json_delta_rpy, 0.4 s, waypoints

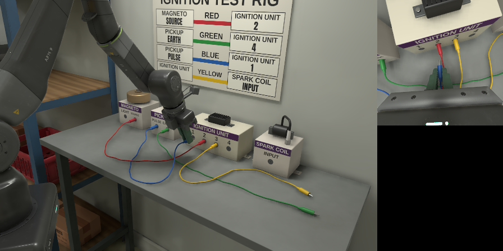R 573 254 73, 36 18 -92, 45 -89 0, 10. Camera 312 -665 496, 26 89 -37, 96 -27 2

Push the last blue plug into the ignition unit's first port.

{"arm": {"position": {"x": 1.6, "y": 45.2, "z": -22.4}, "rotation": {"roll": 0.1, "pitch": 0.1, "yaw": 9.7}, "grip": 0.00}}
